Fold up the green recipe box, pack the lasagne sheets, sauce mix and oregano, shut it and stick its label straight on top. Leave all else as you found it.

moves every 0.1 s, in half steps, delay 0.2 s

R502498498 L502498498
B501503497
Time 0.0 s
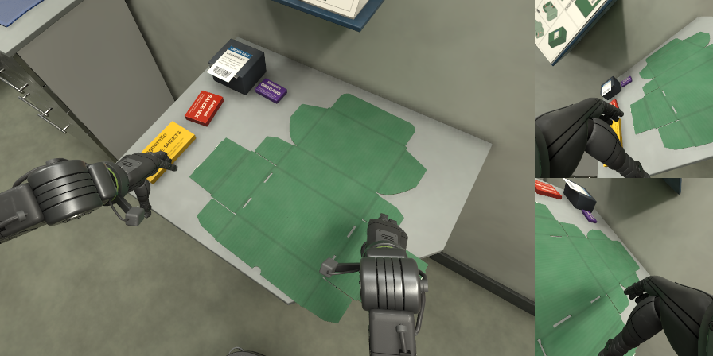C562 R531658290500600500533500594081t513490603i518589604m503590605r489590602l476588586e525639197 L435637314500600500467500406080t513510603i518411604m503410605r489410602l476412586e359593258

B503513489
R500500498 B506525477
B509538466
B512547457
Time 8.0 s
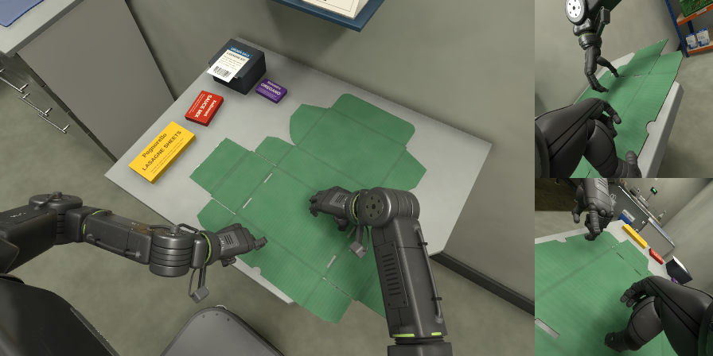C562 R516679312500600499421501561050t513508604i518571605m503571605r490571602l477573592e534635226 L470681294506600503411507456030t513490591i513432591m505463563r492466556l482467550e376654307

hold
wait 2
R499524496502498500500 L499508496
R499544496502498502500 L501516494
R499552494 L501516494
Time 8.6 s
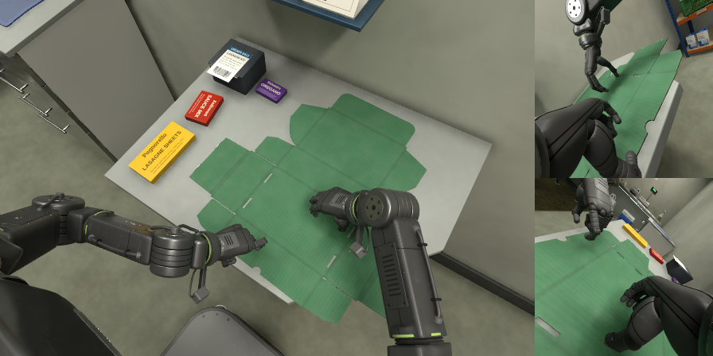C562 R516679312500600500421501561050t513508604i518571605m503571605r490571602l477573592e534635226 L470681294506600503411507456030t513490591i513432591m505463563r492466556l482467550e376654307

R499538496
R499526496 L500504498
hold
hold
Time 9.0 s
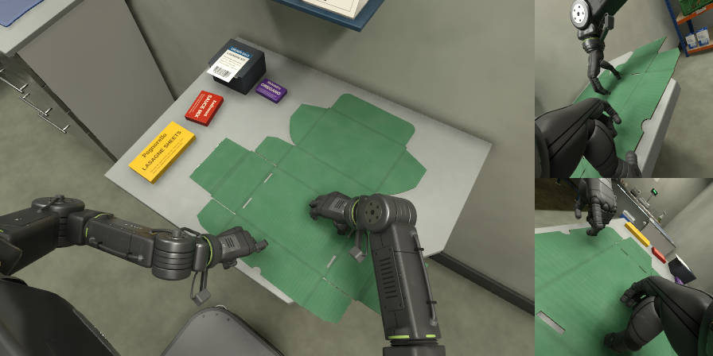C562 R515684311500600501421499561051t513508604i517570605m503571605r490571602l477573592e533637226 L470683293507600503411507456030t513490591i513432591m505463563r492466556l482467550e376654306

Rm500500501
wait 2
Rt500502501
hold
L505500503
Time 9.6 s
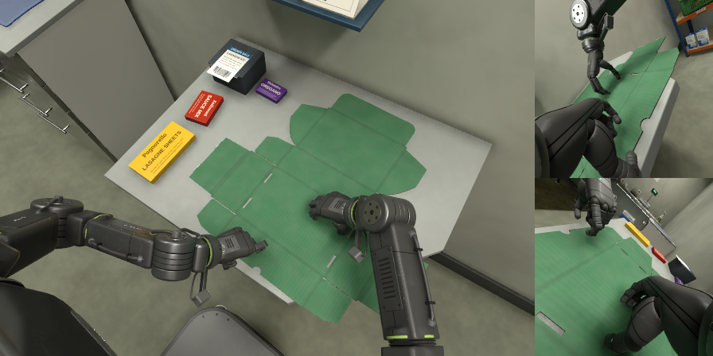C562 R515684312500600501421500561051t513507604i517570605m503570605r490571602l477573592e533637226 L470683293507600503411507456030t513490591i513432591m505463563r492466556l482467550e376654306

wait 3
Rt500503501i501502501
hold
Rm500501501
Rt500501500i501501500m500500501 L503510503
R501528496t500505500i500497500m500498500 L505526505
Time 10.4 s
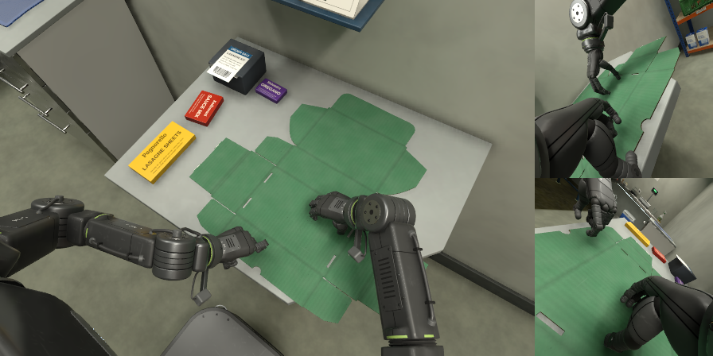C562 R515684312500600501421500561050t513508605i518570606m504571605r490571602l477573592e533637226 L470683293507600503411507456030t513490591i513432591m505463563r492466556l482467550e376654306

Rt500512498i500494499m500496499 L508534510
R501530496t501516498i500492499m500495499 L511526514
Rt501514499i500493500m500497500 L514512517
Rt500512499i500494500 L514504517
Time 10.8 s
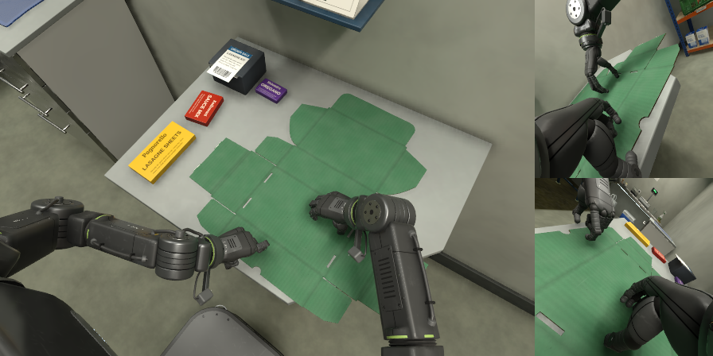C562 R515684312500600501421500561050t513508604i517570605m504569605r490571602l477573592e533637226 L471687294506600503411507456030t513490591i513432591m505463563r492466556l482467550e376655305

R500528498t500508500i500495500m500502500 L514494517
Rt500506500i500496500 L511478514500500498500
Rt500505500i500497500m500503500 L512458516503500493500
Rt501504500i501498500 L514440519507500486500t497497499
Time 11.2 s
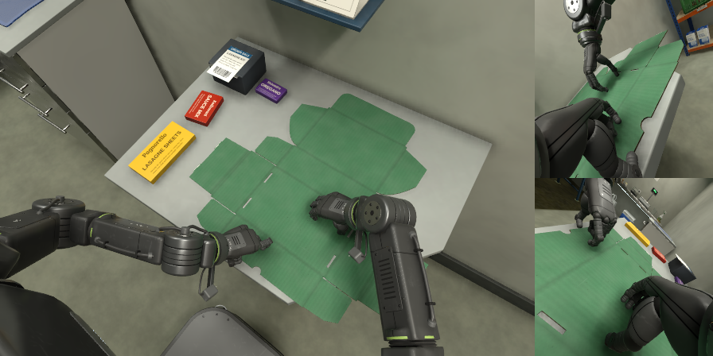C562 R516684311500600501421500561049t512508604i517571605m504567605r490571602l477573592e533637226 L472687296506600503411507456032t515492591i513432591m505463563r492466556l482467550e377654306

Rt501503501m500502501 L520432526510500481500t497496498
Ri501499501 L523434532510500479500
L527442537509500477500e500486520
R501528496 L529452541511500477500t501501500e502486520
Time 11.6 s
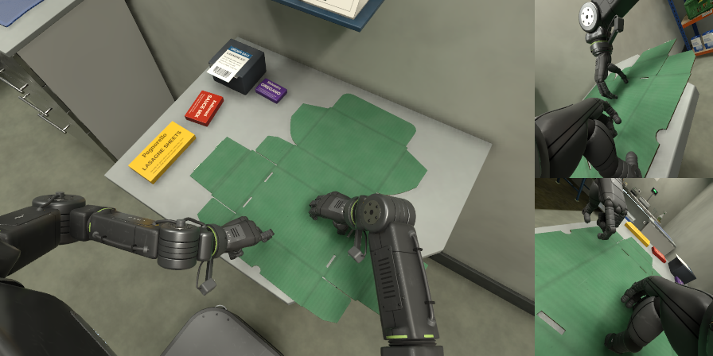C562 R515684312500600501421500561050t513507604i517571605m504568604r490571602l477573592e533637226 L475678299514599507411515456029t512490591i513432591m505463563r492466556l482467550e377653309

Rt500502500 L518458525510500479500e494490510
L492462492509500484500e480498494
L471480461e469506480
L463508451e465510473
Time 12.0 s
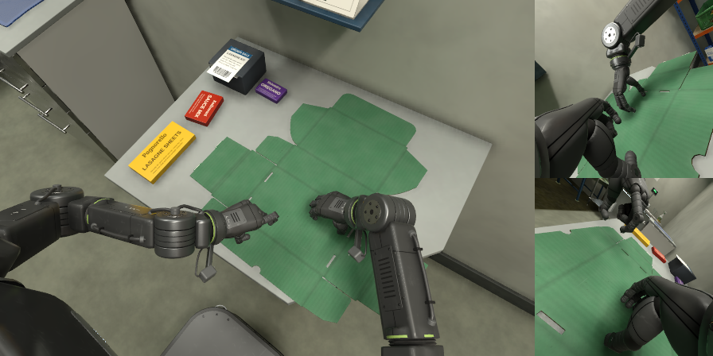C562 R516684312500600501421500561050t513508604i517570605m504568605r490571602l477573592e533637226 L479669305526596512414529457030t513490591i513432591m505463563r492466556l482467550e377651311

L465536452498500502500e466512468
L468550458497500505500e468510468
L479566468495500507500e477510470
L495584485494500511500e491510477
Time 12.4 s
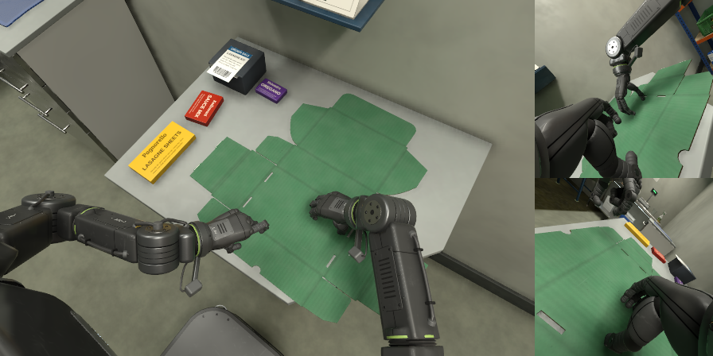C562 R516684312500600501421499561050t513507604i517570605m504568605r490571602l477573592e533637226 L473670297528595514415531458030t513490591i513432591m505463563r492466556l482467550e371653306

L514584509494500511500e510508492
L532560534494500511500
L538514545496500509500
L537464545495500507500
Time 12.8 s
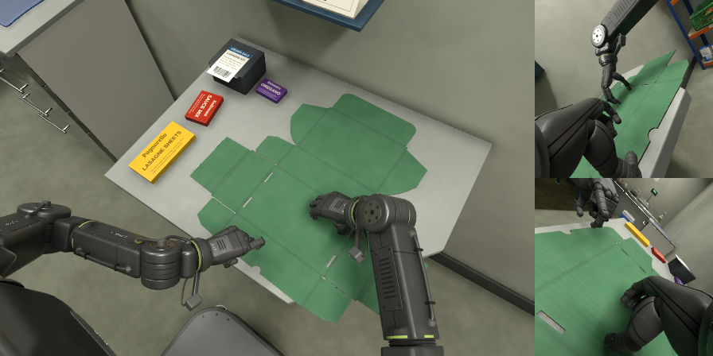C562 R516684312500600501421499561050t513508604i517570605m504569605r490571602l477573592e533637226 L472683295523597511413525457030t513490591i513432591m505463563r492466556l482467550e371654304

L537434545498500502500
L540426553503500495500
L549442563505500493500
L557464573
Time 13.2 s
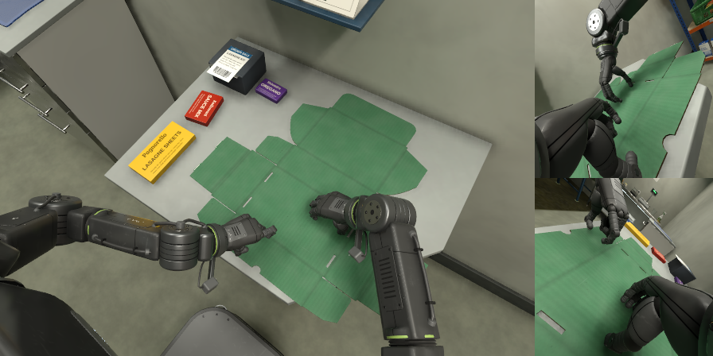C562 R516684312500600501421499561050t513508604i517570605m504569605r490571602l477573592e533637226 L478678302520598509413522457030t513490591i513432591m505463563r492466556l482467550e378653309

L560492579498500502500
L562520578494500510500e556480533
L534514560496502509500
L484476528500506498500
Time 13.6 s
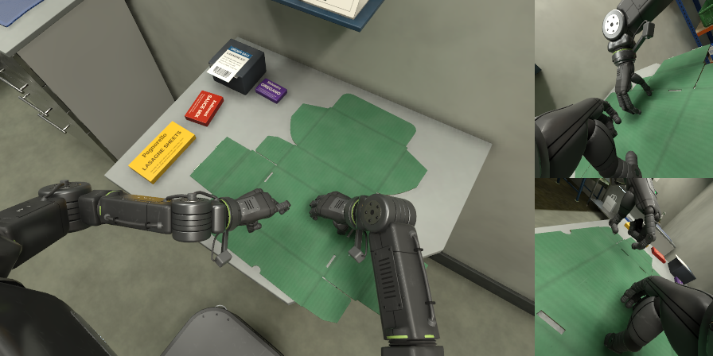C562 R516684312500600501421499561050t513508604i517570605m504569605r490571602l477573592e533637226 L487673314521597510413523457030t513490591i513432591m505463563r492466556l482467550e386650315

L429442505506510489500
L389434498506512482500
L370452506508512480500
L362476514508512480500
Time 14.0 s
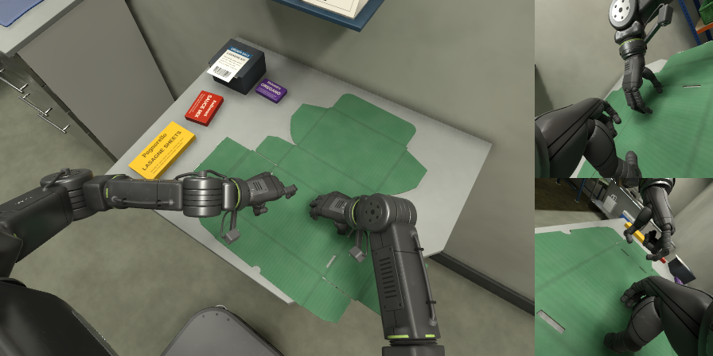C562 R516684312500600501421499561050t513508604i518571605m504569605r490571602l477573592e533637226 L484669319522597510412524460030t513490591i513432591m505463563r492466556l482467550e377644319

L359496519508514480500
L358512523508514480500
L383516517507514484500
L428514510
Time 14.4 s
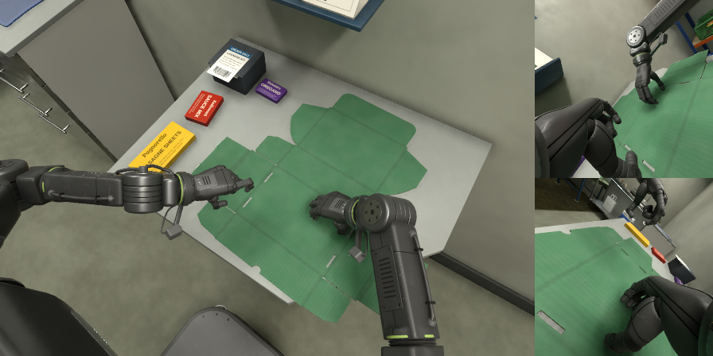C562 R516684312500600501421499561050t513507604i517570605m504569605r490571602l477573592e533637226 L461664322535593512413537467030t513490591i513432591m505463563r492466556l482467550e348628316

hold
L496504501
hold
hold
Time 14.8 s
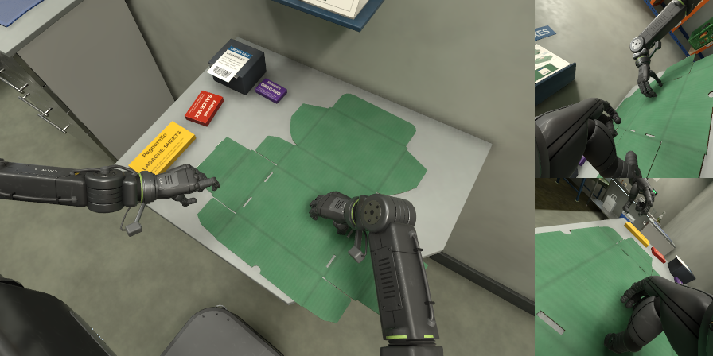C562 R515684312500600501421499561050t513507604i517570605m504568605r490571602l477573592e533637226 L449666323541590513414543473030t513490591i513432591m505463563r492466556l482467550e339618313

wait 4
L504502501
hold
hold
L502502500
hold
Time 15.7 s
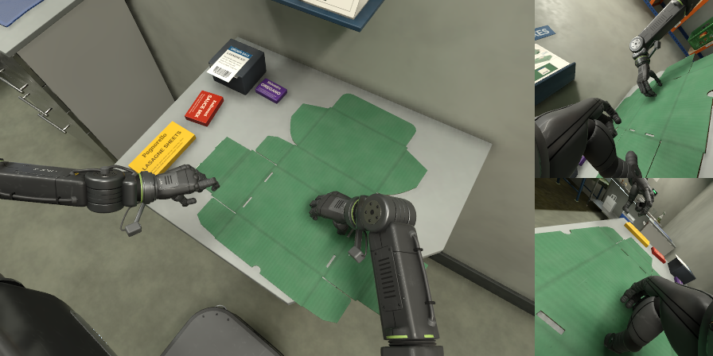C562 R515684312500600501421499561050t513507604i517570605m504568605r490571602l477573592e533637226 L449666323540591513414542473030t513490591i513432591m505463563r492466556l482467550e339618313

L507502496498500502500
L529510473496496509500
L555518443492492518500e561584505
L576524418490488527500e594622500
L584526406488488529500e619632492
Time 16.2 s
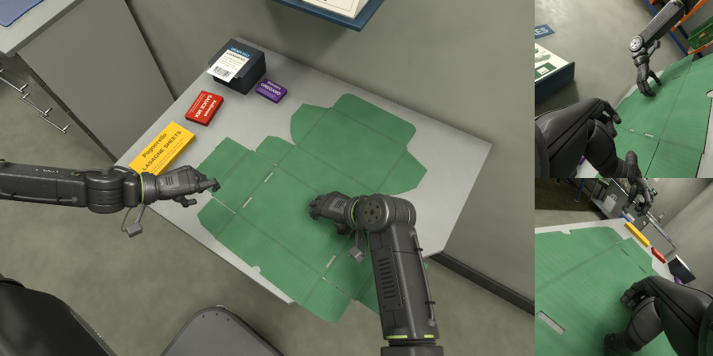C562 R515684312500600501421499561050t513507604i517570605m504568605r490571602l477573592e533637226 L451667321538592512413540471030t513490591i513432591m505463563r492466556l482467550e342624314

L579534405488488531500
L572544406488488531500
L559564415488488531500
L545576427490490529500
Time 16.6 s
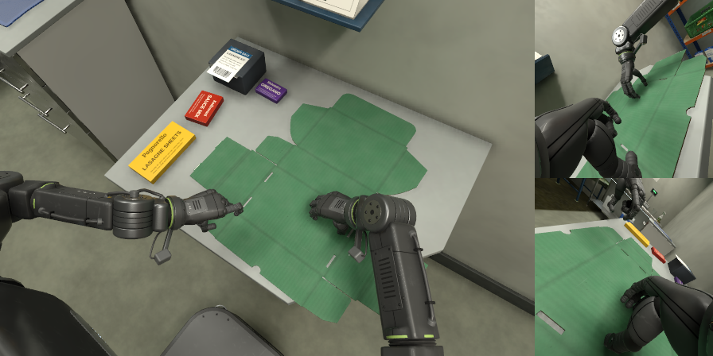C562 R515684312500600501421499561050t513507604i517570605m504568605r490571602l477573592e532637226 L463672306522597508410523462030t513490591i513432591m505463563r492466556l482467550e363645311

L528570451492492520500
L515554476
L507538496
L505532505
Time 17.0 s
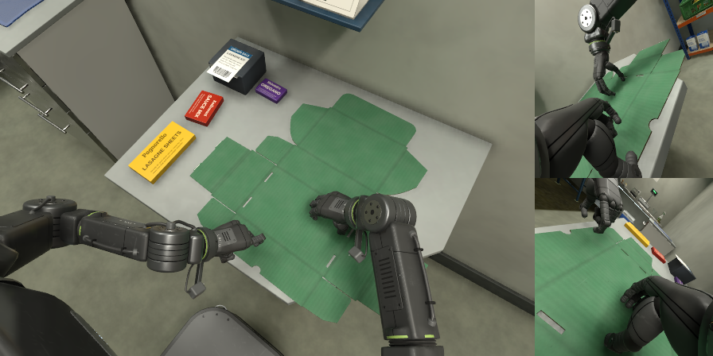C562 R516684312500600501421499561050t513508604i517571605m504569605r490571602l477573592e532637226 L470683294507600503410508456030t513490591i513432591m505463563r492466556l482467550e375655304

L509520512
L512512518
L515506521
L517506521t499500500
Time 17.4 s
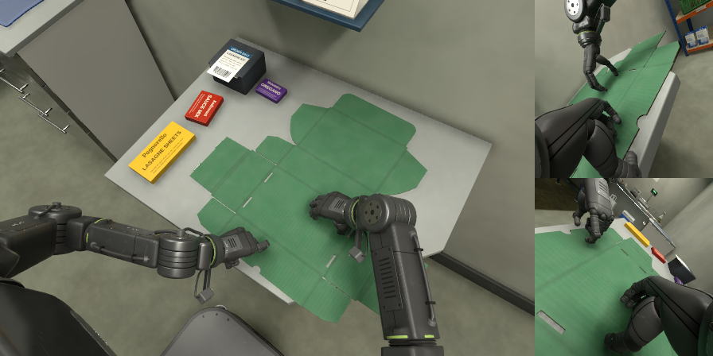C562 R516684312500600501421499561050t513508604i517571605m504569605r490571602l477573592e532637226 L471688295506600503410507456030t513490591i513432591m505463563r492466556l482467550e375656303

L512506518
L509508512
hold
Lt497496499
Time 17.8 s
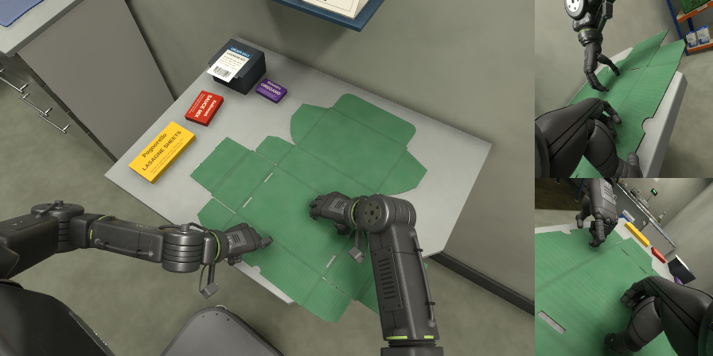C562 R515684312500600501421499561050t512508604i517570605m503569605r490571602l477573592e532637226 L472687297506600503410507456032t515493591i513432591m505463563r492466556l482467550e377656304

Lt496495499
hold
L506500509t496494499
L508482510501500496500t495494499
L512462516504500491500e501490516
L514442519507500486500t495494498
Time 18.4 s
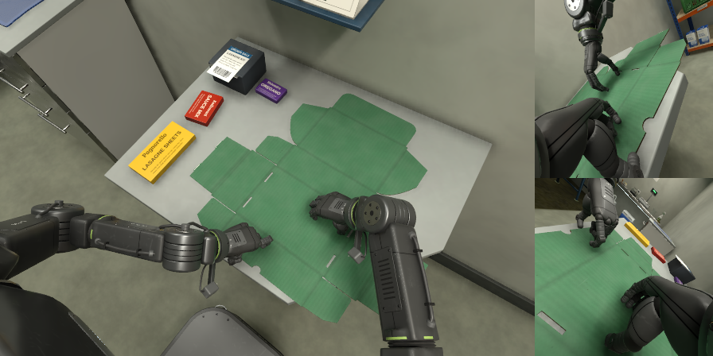C562 R515684312500600501421499561050t512508604i517570605m503569605r490571602l477573592e532637226 L472687297506600503411507456032t514492592i513432591m505463563r492466556l482467550e377656304

L520434526510500481500t496493497
L526432533512502479500
L529442537511502477500t501500499
L529452539511500477500t503503501
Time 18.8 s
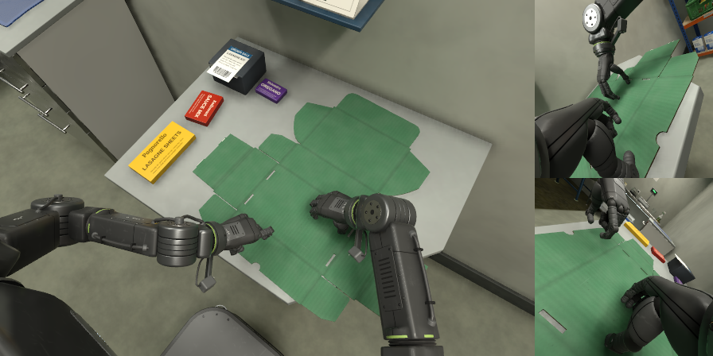C562 R516684312500600501421499561050t513507604i516570605m504569605r490571602l477573592e533637226 L475677301515599507412517456026t509486590i513432591m505463563r492466556l482467550e377654307

L526466533508500482500t503504501
L517480523
hold
hold
